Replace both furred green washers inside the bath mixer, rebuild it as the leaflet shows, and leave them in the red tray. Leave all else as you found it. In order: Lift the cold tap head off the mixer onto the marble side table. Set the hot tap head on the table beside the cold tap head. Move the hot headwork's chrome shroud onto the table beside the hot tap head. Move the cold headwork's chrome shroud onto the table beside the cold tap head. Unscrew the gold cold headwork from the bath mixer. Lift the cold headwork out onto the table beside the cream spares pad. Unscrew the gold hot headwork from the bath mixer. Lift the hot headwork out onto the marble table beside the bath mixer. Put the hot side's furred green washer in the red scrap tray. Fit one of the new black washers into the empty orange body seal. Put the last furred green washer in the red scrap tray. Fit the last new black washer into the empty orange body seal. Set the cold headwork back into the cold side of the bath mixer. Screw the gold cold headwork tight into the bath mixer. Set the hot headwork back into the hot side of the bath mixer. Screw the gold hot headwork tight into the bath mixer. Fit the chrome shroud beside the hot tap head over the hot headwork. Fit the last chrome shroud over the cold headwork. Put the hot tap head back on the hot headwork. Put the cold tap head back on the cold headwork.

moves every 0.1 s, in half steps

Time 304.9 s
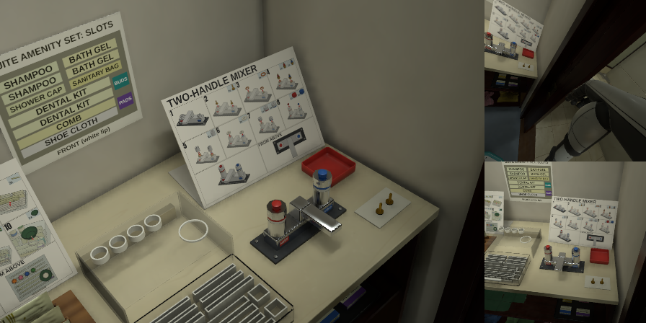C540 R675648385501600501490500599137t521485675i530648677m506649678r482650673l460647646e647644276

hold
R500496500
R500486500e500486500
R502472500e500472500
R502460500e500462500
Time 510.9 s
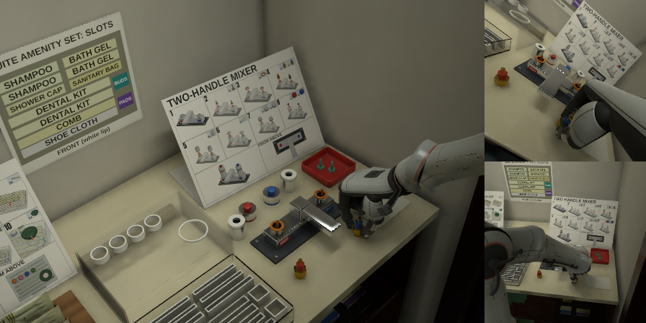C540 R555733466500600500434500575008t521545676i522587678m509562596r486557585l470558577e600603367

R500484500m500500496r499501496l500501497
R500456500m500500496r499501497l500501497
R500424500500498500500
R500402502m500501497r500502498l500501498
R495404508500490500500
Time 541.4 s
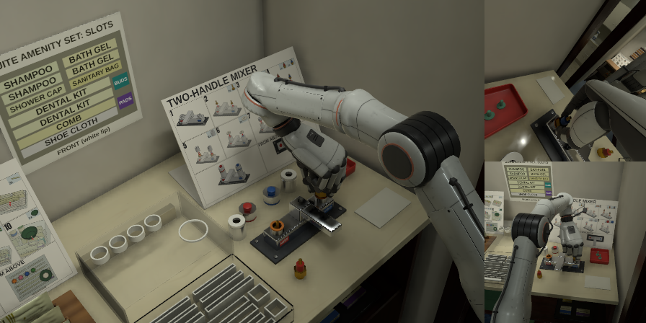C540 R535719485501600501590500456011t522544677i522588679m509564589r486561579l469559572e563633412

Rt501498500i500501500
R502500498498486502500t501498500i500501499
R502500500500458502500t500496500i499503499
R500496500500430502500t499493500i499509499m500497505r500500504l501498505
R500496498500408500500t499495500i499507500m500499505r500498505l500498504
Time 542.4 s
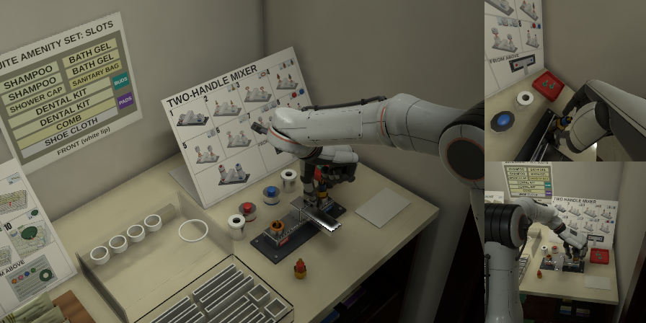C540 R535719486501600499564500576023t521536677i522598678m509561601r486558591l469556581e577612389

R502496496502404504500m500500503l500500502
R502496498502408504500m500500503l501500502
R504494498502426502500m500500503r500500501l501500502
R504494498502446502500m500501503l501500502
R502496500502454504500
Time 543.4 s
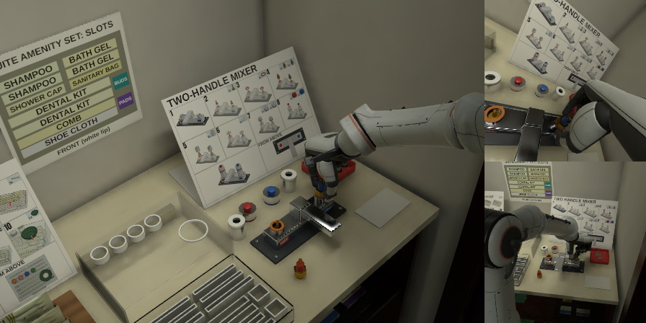C540 R535719485501600500464501593023t521536677i522597678m509562605r486557594l470555585e593605376

R502498500500472502500
R502498500500472502500
R502498502500472502500
R502498500500470502500
R502498500498466502500
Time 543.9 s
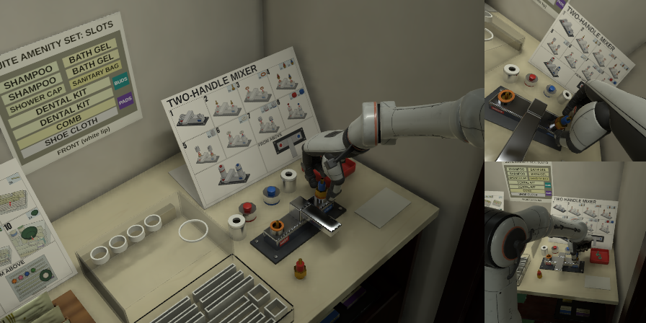C540 R536719485501600500439500579023t521536677i522597678m509562605r486557594l470555585e594605378

R502498500498464502500
R500498500498462504500
R500498498498460504500
R500498500500460502500
R500498500500454502500
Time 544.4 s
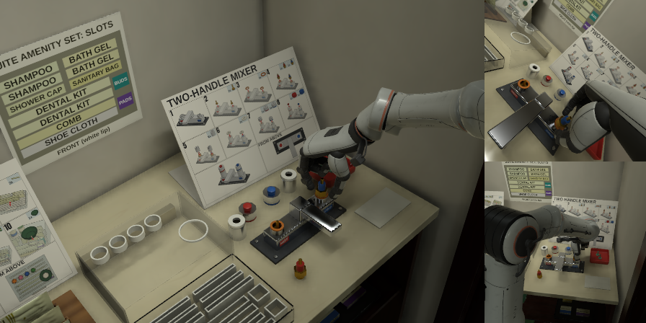C540 R535719486501600501414500551023t521536677i522597678m509562605r486557594l470555585e594607384

R500498500498438502500
R500498500496424502500
R502500500496414500500
R502500498496408500500t500506499i500494499m500500499r500500499l501501499
R502500498496412500500t500504500i500496500m499500500r499500500l501500500
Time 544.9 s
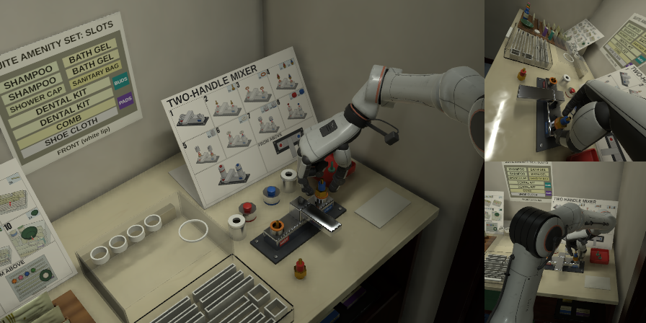C540 R535719486500600502403500477018t521539676i522594678m509562605r486557594l470556584e591615402

R502500500496424500500t500504500i500496500r499500500
R500500500496446500500t500502500i500497500m500500501r500500501
R500500498496474498500t500503500i500496500
R502500498496494498500t500503500i500496500
R502498498t500503500i500496500
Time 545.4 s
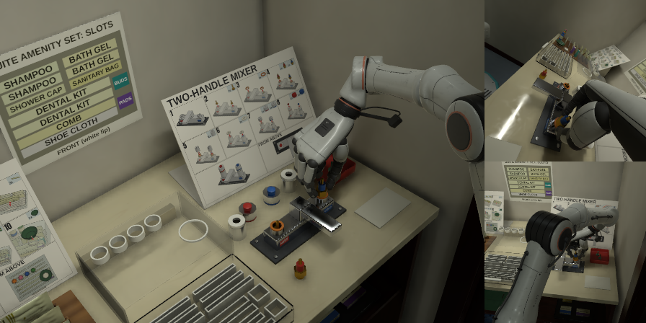C540 R535719486500600500415500447011t522543676i522590678m509562606r486557594l470555585e587623413

Rt500503500i500495500r500500499
Rt500503500i499500500
Rt500503499i500496498m500500499
Rt501510497i502488496m500500496r500501497l500501497
Rt502517495i503481494m500499495r500500496l501500496
Rt502518495i503481494m500500495r500500496l501501496
Ri503481494m500500495r500500496l501501496
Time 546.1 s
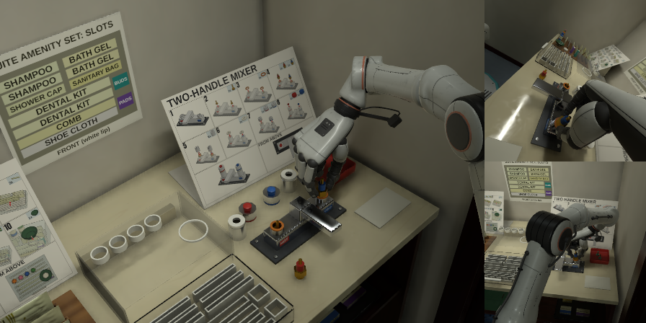C540 R535719486500600500415500448008t521545676i522587678m509562601r486557590l470556581e587623413

Rm500500496r500500496l501501496
Rm500500496r500501496l500501497
Rm500500496r500501496l500501497
R502498498500512500500m500500496r500501496l500501497
R502498500500536500500m500500496r499501496l500501497
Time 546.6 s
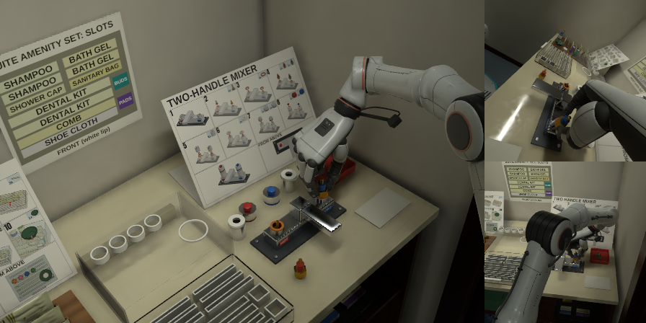C540 R535719486500600500413500450008t521545676i522587678m509562594r486558583l470558575e588622412

R502498500500560500500m500501496
R502498498502582500500r499502498l500501498
R502498498502594500500m500502498
R504498498502592500500
R504498498504586500500t502518494r500502499
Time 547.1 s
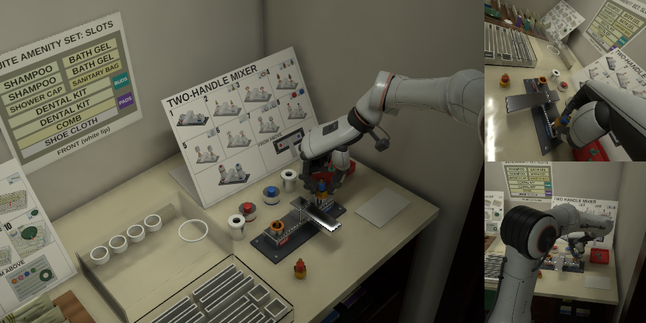C540 R535719486500600498402501521009t522545676i522587678m510564589r485560580l469559572e593611395

R502498496506572500500
R502498496504556500500
R502498496504544500500
R502498496502540498500
R502498498502540498500
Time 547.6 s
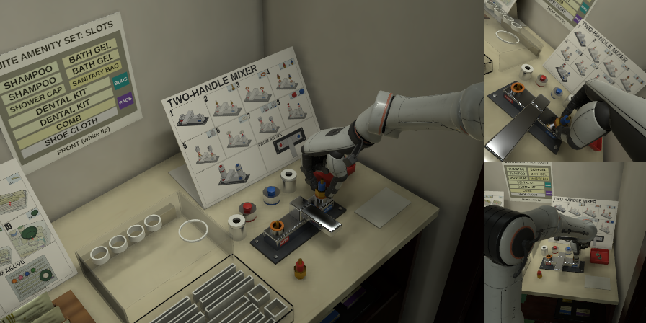C540 R536719486500600499429501570009t522546676i522587678m510564589r486561580l469559572e594606381

R502498498502538498500
R502498496502534498500
R500498496502532498500
R500498496502530498500
R500498496500530498500
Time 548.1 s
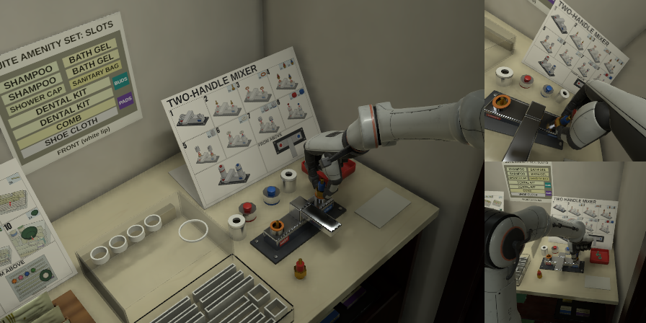C540 R536719486500600500452500588009t521546676i522587678m510564589r486561580l469559572e594605377

R500498498500530500500
R500498498500530500500
R500498496500530498500
R500498496500534498500
R500500498500540498500
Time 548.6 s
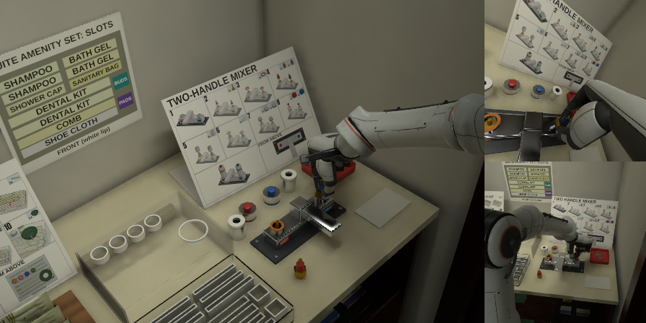C540 R536719485499600500479500598009t521546676i522587678m510564589r486561580l469559572e593605376

R500500498500544498500
R500498498500546498500
R500498498502546496500
R500498498500562496500
R498498498500582498500
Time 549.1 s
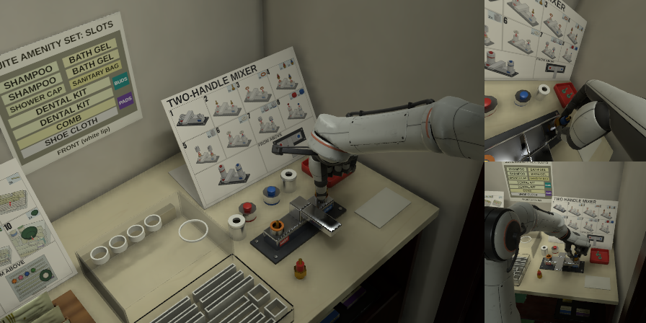C540 R536719485499600500526500596009t522545676i522587678m510564589r486561580l469559572e587607379

R498498498500594498500
R498498498500600498500
R498498500498600498500
R498498500498602498500
R498498500498606498500
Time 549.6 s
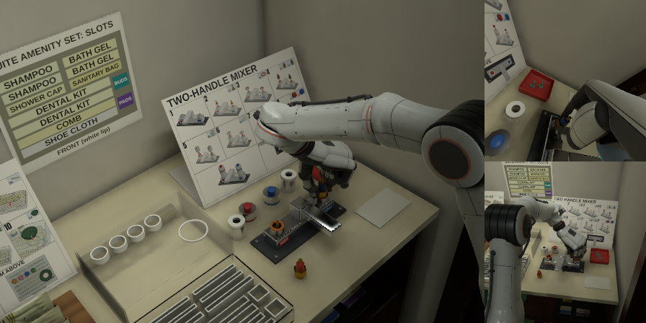C540 R535719485499600501593500538009t521545676i522587678m510564589r486561580l469559572e571617395

R500498500498606498500
R500498502496602500500t502513496i502487496
R500498502496584500500t501504499i501496499
R500498500498562500500t500499500i500501500
R500500500498532500500i500501500
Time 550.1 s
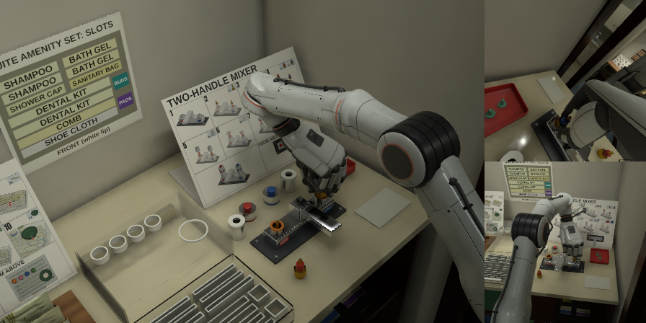C540 R535719485501600501590500457011t521544676i522589678m510564589r486561580l469559572e562634413

R500500500498506502500t501498500i500501500
R502498500500474502500t501497500i500502500
R504498498500446502500t500494500i499505499m500500503r500499502l500499502
R502496498500420500500i499506500m500498506r500497505l500498505
R502496498500404500500t500496500m499498510r500495506
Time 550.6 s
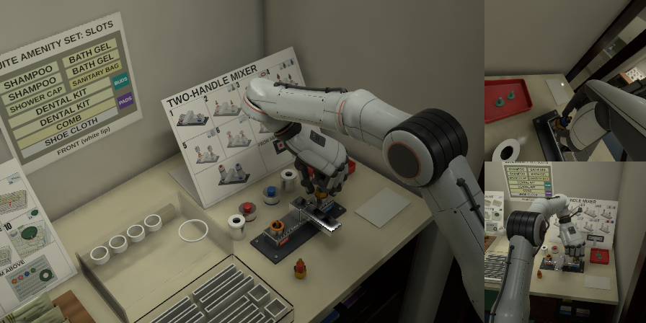C540 R535720486500600499600500497020t521538676i521596678m510563594r486559584l469557576e566624403

R500496498500396500500m499500506r500498508l501498507
R500496498502394502500t500499501m499502505l501500505
R500496498502396502500m500500503r500501505l500501504
R502496498502400502500m500500503r500500503l501500502
R502496498502402502500m500500503r500500503l501500502
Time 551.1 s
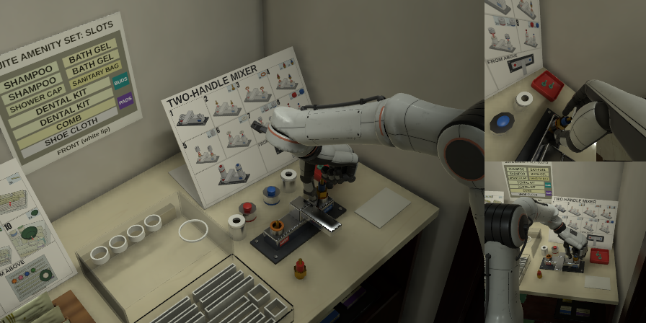C540 R535720486501600499566501576022t521537677i521597678m509563601r486558592l469557582e578611387

R502496496502404502500m500500503l501499501
R502496496502416504500r500500501l500499501
R502494498502434504500m500499502l500499501
R502496500502450504500m500499502
R502498498502456504500
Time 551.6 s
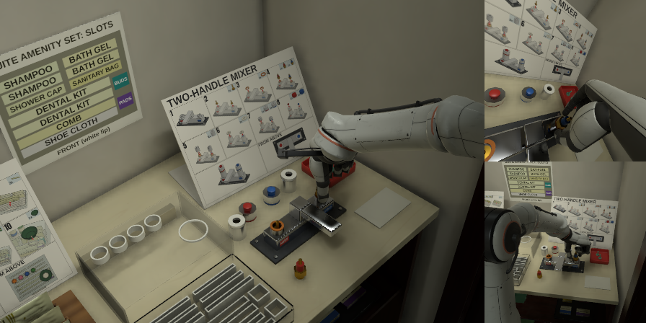C540 R535719485501600499500501600022t521537677i521597678m509562605r486557594l469556584e590606377

R502498498500456504500
R502496500500460502500
R502496502500466502500
R502496500500468502500
R502498500500470502500
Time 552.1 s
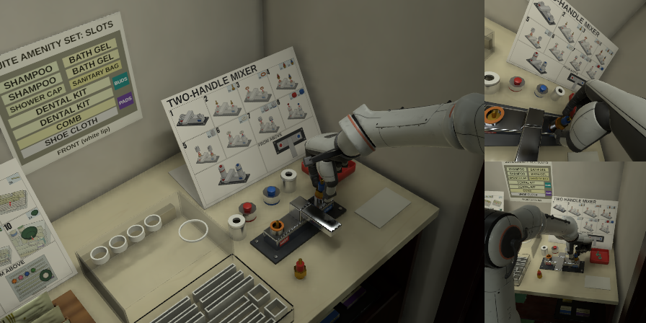C540 R535719485501600500465501594022t521537677i521597678m509561605r486557594l469556584e593605376

R502498500500470502500
R502498502500470502500
R502498500500470504500
R502498500500470502500
R500498500498466502500
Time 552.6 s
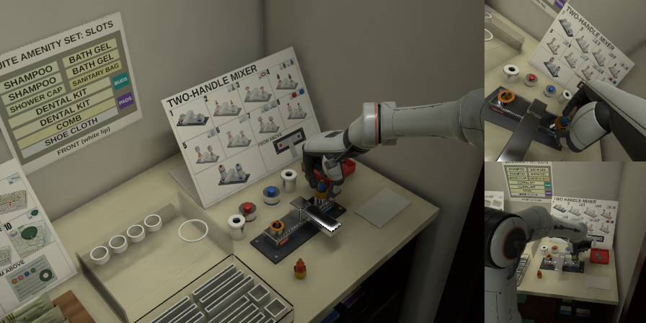C540 R536719485501600501440500580022t521537677i521597678m509561605r486557594l469556584e594606378

R500498500498462502500
R500498500500460502500
R500498500500460502500
R500498500498460504500
R502498498498448502500
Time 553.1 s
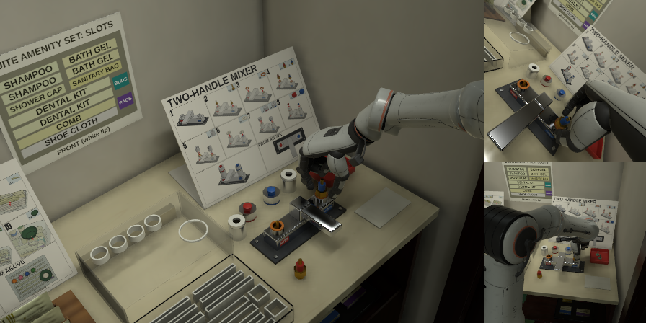C540 R535719485501600501415500553022t521537677i521597678m509561605r486557594l469556584e594607385

R502498500498432502500
R500498500498420502500t501503500i500497500
R500500500496410502500t500504499i500497499
R500500500496406500500t500502500i500498500
R502500500496416500500t500504500i500496500
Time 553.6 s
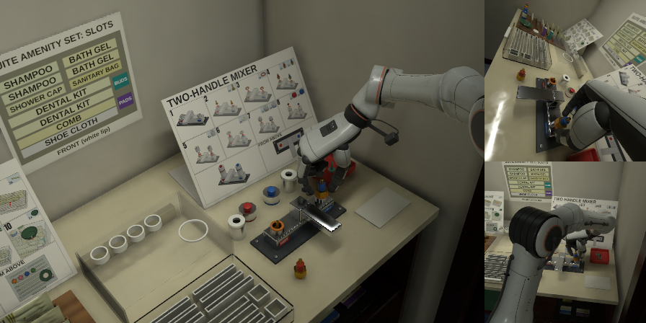C540 R535719486500600502402500478017t521540676i522595678m509561605r486557594l469556584e591616404

R502500500496434500500
R502500498496458498500t500505500i500495500
Rt500504500i500495500
Rt500504500i500495500
R500498498498500500500t500502499i500498499
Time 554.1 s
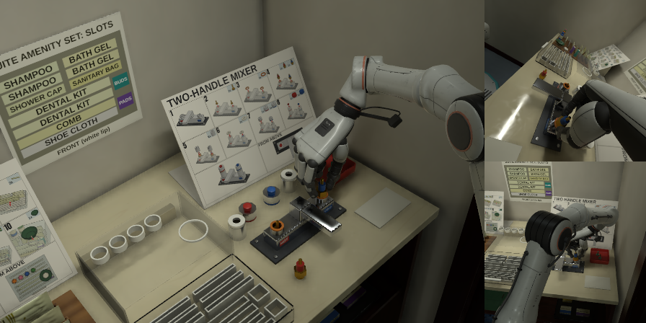C540 R535719486500600500415500448010t521544677i522589679m509561605r486557594l469556584e587623413

Rt501509497i501491497m500500498r500500498l501500498
Rt502517495i502484495m500499495r500500496l501501496
R502498498500502500500t502523493i503479493r500500496
R502498498500520500500t504535487i506467487m500500495r500500496l501501496
R502498500500542500500t505543481i508460481m500500495r500500496l501501497
